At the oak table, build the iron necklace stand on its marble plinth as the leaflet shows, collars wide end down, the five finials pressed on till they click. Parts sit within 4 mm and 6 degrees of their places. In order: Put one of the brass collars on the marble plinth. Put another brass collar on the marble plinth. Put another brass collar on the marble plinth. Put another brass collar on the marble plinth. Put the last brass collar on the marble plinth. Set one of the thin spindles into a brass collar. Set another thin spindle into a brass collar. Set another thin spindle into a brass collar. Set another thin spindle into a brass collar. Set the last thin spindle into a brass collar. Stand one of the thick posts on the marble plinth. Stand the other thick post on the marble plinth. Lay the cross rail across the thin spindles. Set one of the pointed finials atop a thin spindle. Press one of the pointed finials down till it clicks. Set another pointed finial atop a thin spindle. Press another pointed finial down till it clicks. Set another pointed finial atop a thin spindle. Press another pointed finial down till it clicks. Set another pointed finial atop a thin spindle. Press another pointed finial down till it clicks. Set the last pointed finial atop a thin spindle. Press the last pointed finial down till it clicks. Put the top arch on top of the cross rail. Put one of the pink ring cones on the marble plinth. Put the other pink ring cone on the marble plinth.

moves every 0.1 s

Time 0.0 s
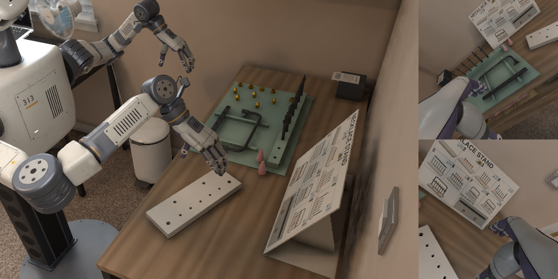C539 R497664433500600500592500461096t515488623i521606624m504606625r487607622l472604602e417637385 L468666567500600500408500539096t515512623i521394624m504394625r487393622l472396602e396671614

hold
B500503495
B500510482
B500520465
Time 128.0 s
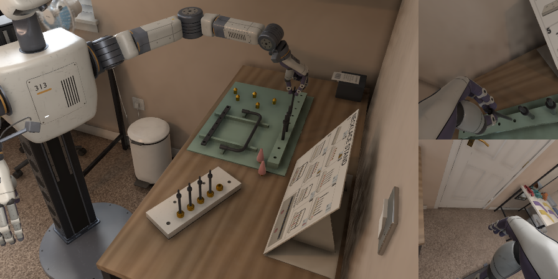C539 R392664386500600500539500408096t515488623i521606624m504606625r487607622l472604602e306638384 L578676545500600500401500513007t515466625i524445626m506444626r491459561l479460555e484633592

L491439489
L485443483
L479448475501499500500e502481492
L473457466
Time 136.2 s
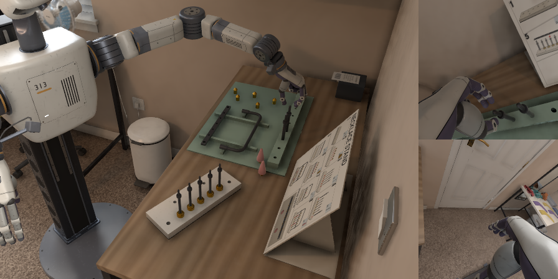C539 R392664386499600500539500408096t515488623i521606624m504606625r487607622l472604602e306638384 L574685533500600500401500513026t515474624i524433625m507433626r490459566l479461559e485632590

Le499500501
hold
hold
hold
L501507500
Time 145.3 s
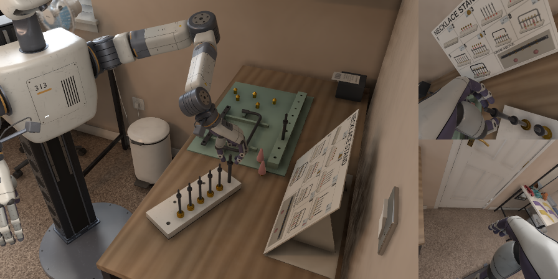C539 R392664386500600500539500408096t515488623i521606624m504606625r487607622l472604602e306638384 L517691467500600500400500505026t515474624i524433625m506433625r490459564l479461558e496622550

L520466522500507500500r500500501l500500501
L532478534500510500500r500501501
L540491543500513500500
L545496546500514500500r500501501
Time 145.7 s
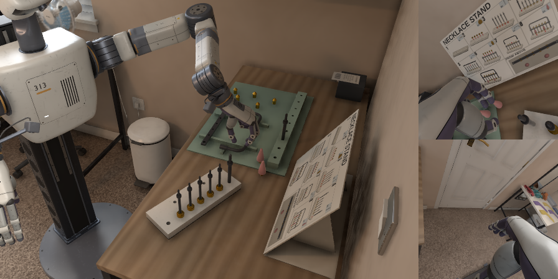C539 R392664386500600500539500408096t515488623i521606624m504606625r487607622l472604602e306638384 L527681478500600500402500517026t515474624i524433625m506433625r490459565l479461559e494622565

L544497545500515500500e488514546
L543496545500515500500e487512540
L543496545500515500500
L544496546500515500500
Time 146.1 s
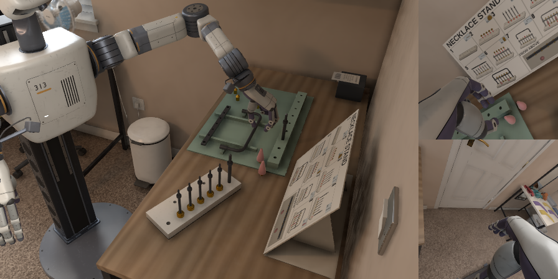C539 R392664386500600500539500408096t515488623i521606624m504606625r487607622l472604602e306638384 L544680495500600500407499536026t515474624i524433625m506433625r490460566l479461559e489627582

L544497546500515499500
L544497546500515499500
L541500543500514499500
L536506538500512500500
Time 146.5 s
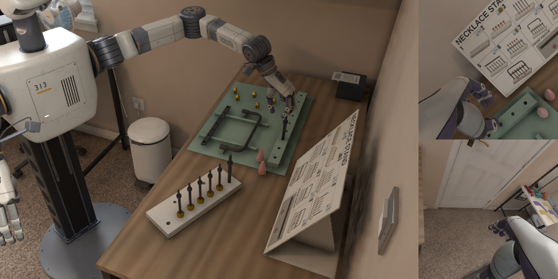C539 R392664386500600500539500408096t515488623i521606624m504606625r487607622l472604602e306638384 L561679513500600500416500554026t515474624i524433625m506433625r490460566l479461559e486632588

L527514528500509500500
L516518516500506499500e501502499
L506516506
L501509501
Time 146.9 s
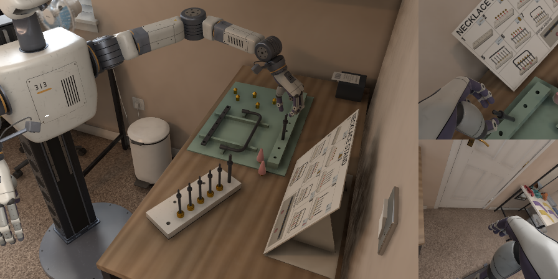C539 R392664386500600500539500408096t515488623i521606624m504606625r487607622l472604602e306638384 L568685521500600500421500561026t515474624i524433625m506433625r490460566l479461559e486633588

hold
hold
hold
L500506499501500501500
L501512499
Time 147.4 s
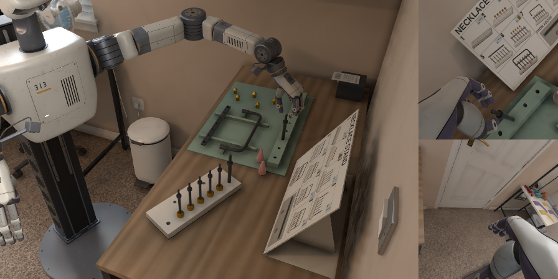C539 R392664386500600500539500408096t515488623i521606624m504606625r487607622l472604602e306638384 L568686521500600500421500561026t515474624i524433625m506433625r490460566l479461559e486633588

L501518499
L501519500
L500518500
L499515500
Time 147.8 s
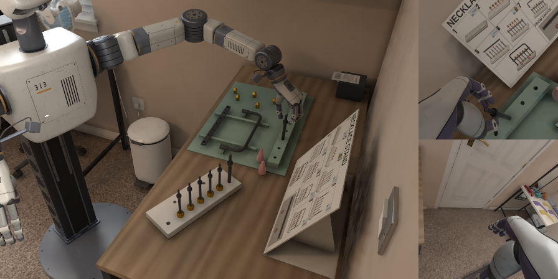C539 R392664386500600500539500408096t515488623i521606624m504606625r487607622l472604602e306638384 L569693520499600501421499561026t515474624i524433625m506433625r490460566l479461559e487634587

L499509500
hold
hold
Lt500495500i500505500m500505500
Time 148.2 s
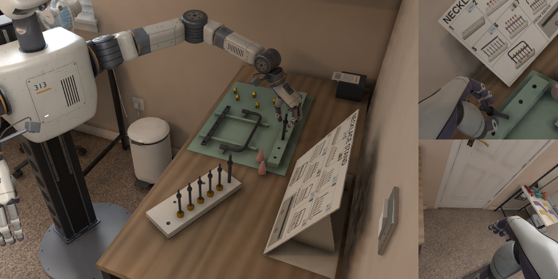C539 R392664386500600500539500408096t515488623i521606624m504606625r487607622l472604602e306638384 L568695520500600501421499561026t515474624i524433625m506433625r490460566l479461559e487635587

hold
Lt500495500i500505500m500505500
Lt500496500i500505500m500505500
Lt500496500i500505500m500505500
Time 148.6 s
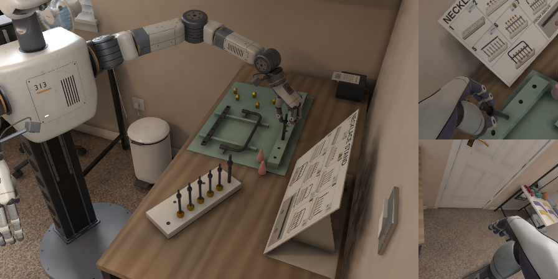C539 R392664386500600500539500408096t515488623i521606624m504606625r487607622l472604602e306638384 L568695520500600501421499561014t515468625i524439626m507439626r490460566l479461559e487635587

Lt500498500i500505500m500506500
Li499501499m500501499
Lt500493498i499502499m500502498r500500499l500499499
Lt501490497i499502499m499503498r500500497l501500498
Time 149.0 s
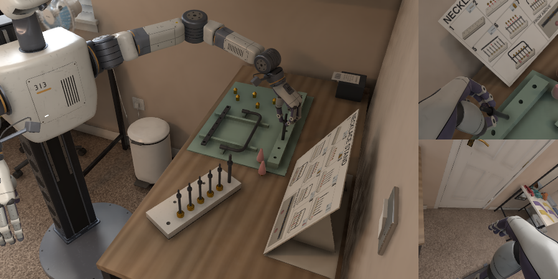C539 R392664386500600500539500408096t515488623i521606624m504606625r487607622l472604602e306638384 L568695520500600501421499561012t515468625i524441625m507440625r490460565l478461559e487635587

Ll501499497
Li499504499r500500497
Lt500493498m500504498r500500497l501500498
Ll500500498
Lr500500497l500500498
L500495500
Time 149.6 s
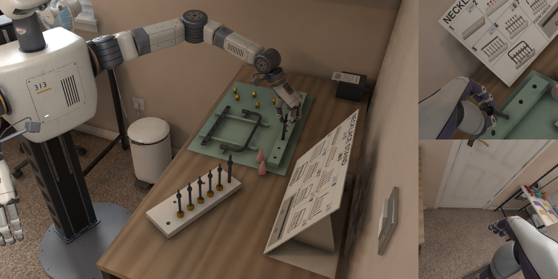C539 R392664386500600500539500408096t515488623i521606624m504606625r487607622l472604602e306638384 L568695520500600501421499561011t515467624i524441625m506441625r490460560l479460555e487635587

L500485500r500499498l500499498
L500473499
L500464499
L493460495500501500500m500504499r500499499l500499499
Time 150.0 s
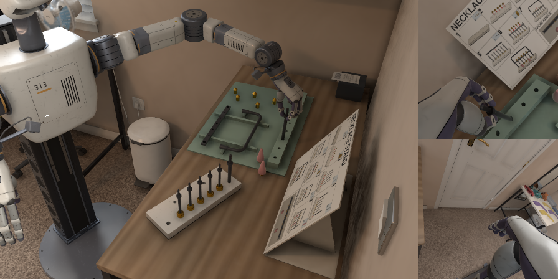C539 R392664386500600500539500408096t515488623i521606624m504606625r487607622l472604602e306638384 L568687520500600501421499561011t515467624i524441626m506441625r490459558l479460553e487634588

L484457487500503500500e497490503
L471465477500505500500e496489504
L460478469500507500500
L454493464500509500500
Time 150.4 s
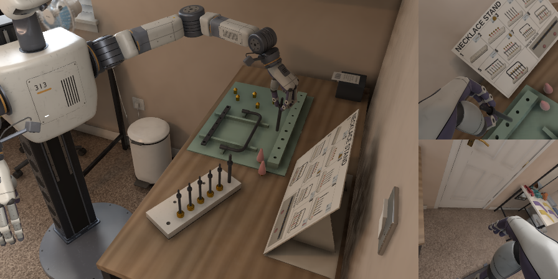C539 R392664386500600500539500408096t515488623i521606624m504606625r487607622l472604602e306638384 L559674513500600500424500566011t515467624i524441626m506441626r490458558l478459552e485630589

L452500463500509500500
L452502462500509501500
L452501462500509501500
L452500462500509501500e504494492
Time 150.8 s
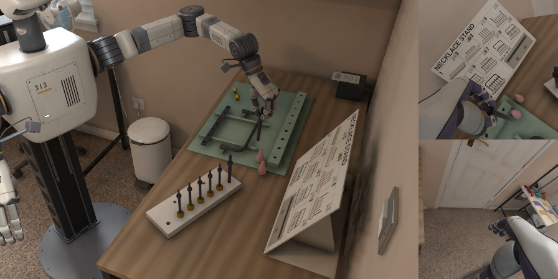C539 R392664386500600500539500408096t515488623i521606624m504606625r487607622l472604602e306638384 L541674498500600501433500574011t515467624i524441626m506441626r490458558l478459552e486630589

L452501462500509500500e505491489
L452501462500509500500e506489486
L452501463500509500500
L452501463500509501500
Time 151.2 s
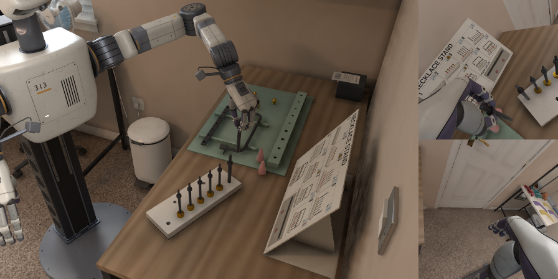C539 R392664386499600500539500408096t515488623i521606624m504606625r487607622l472604602e306638384 L522674484501600501442500581011t515467624i524441626m506441626r490458558l478459552e488627584

L452501462500509501500
L452501462500509501500e509486474
L453501462499509500500e508484470
L453501463499509500500
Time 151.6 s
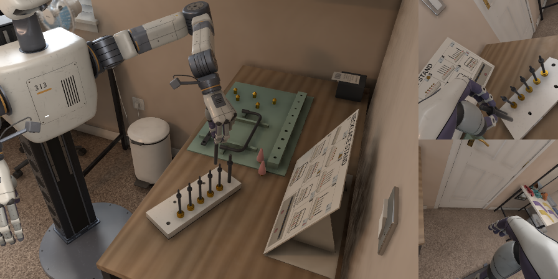C539 R392664386499600500539500408096t515488623i521606624m504606625r487607622l472604602e307638383 L504675470500600501452499588011t515467624i524441626m506441626r490458558l478459552e491622574

L451501462500509500500
L451501462500509500500
L452501462500509500500
L453502463500509501500e503487455
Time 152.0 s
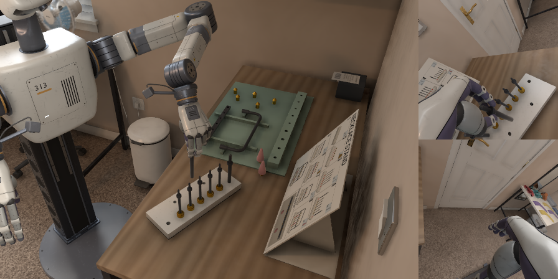C539 R392664386499600500539500408096t515488623i521606624m504606625r487607622l472604602e307638383 L485675455500600501463499593011t515467624i524441626m506441626r490458558l478459552e494618558

L453502462500509501500e500486451
L457506459499509500500e499491449
L465513454499508500500e498499446
L480521454500507500500e498507450
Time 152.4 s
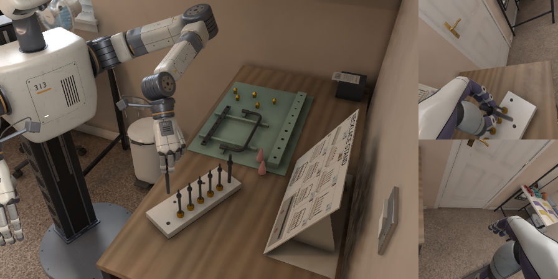C539 R392664386500600500539500408096t515488623i521606624m504606625r487607622l472604602e307638383 L469678440500600501474499597011t515467624i524441626m506441626r490458558l478459552e494614539

L497526457500505500500e498514457
L508526468e499515471
L512520479499501500500e499512481
L510512489
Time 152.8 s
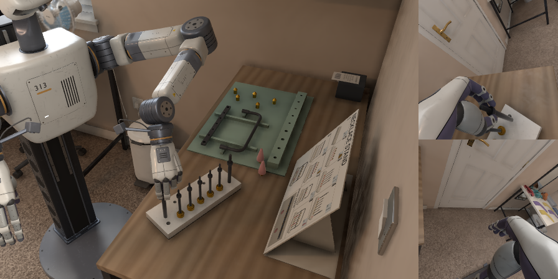C539 R392664386499600500539500408096t515488623i521606624m504606625r487607622l472604602e307638383 L469687426500600501479499598011t515467624i524441626m506441626r490458558l478459552e493619525

hold
L502501499
hold
hold
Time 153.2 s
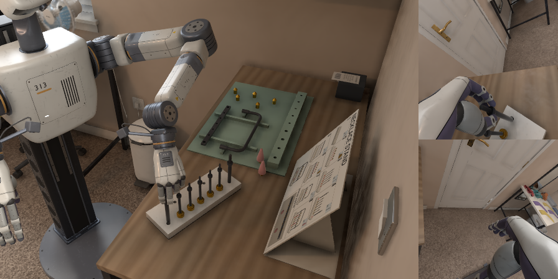C539 R392664386500600500539500408096t515488623i521606624m504606625r487607622l472604602e306638384 L471689425500600501479499598011t515467624i524441626m506441626r490458558l478459552e493620524

hold
L499501500498500499500
L499502500497500498500
L499503501497500498500
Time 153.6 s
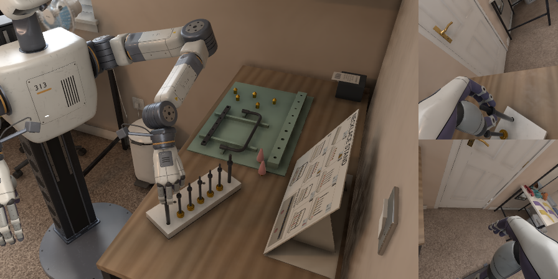C539 R392664386500600500539500408096t515488623i521606624m504606625r487607622l472604602e306638384 L470689425501600499479502598011t515467624i524441626m506441626r490458558l478459552e493620525

L499503501498500499500
L499505501
L500506500
L500506500
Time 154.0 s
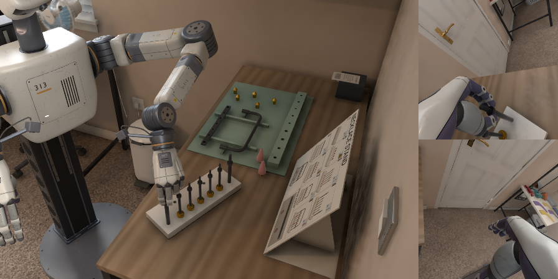C539 R392664386500600500539500408096t515488623i521606624m504606625r487607622l472604602e306638384 L470691425502600497479504598011t515467624i524441626m506441626r490458558l478459552e494622525

L500505500
L500505500
L500505500
L500505500
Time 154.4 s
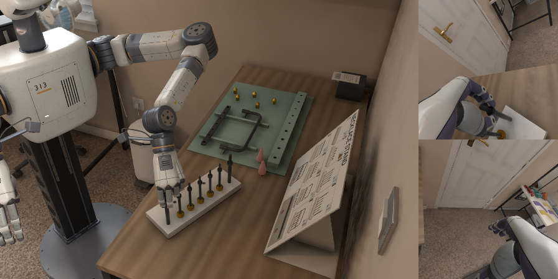C539 R392664386500600500539500408096t515488623i521606624m504606625r487607622l472604602e306638384 L470693425502600497479504598011t515467624i524441626m506441626r490458558l478459552e494623525

L500505500
L500505500
L500505500
hold
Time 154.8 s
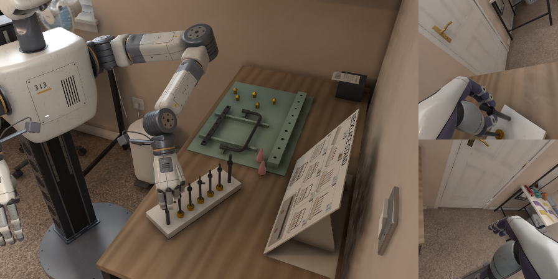C539 R392664386500600500539500408096t515488623i521606624m504606625r487607622l472604602e306638384 L470695425502600497479504598011t515467624i524441626m506441626r490458558l478459552e494624525

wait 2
L500500500t500497499i500502499m500502499
Lt500499500i500501500m500501500
Lt500502500i500498500m500498500
Lt500504500i500495500m500495500
Lt500506500i500492500m500492500r500500502l500500502
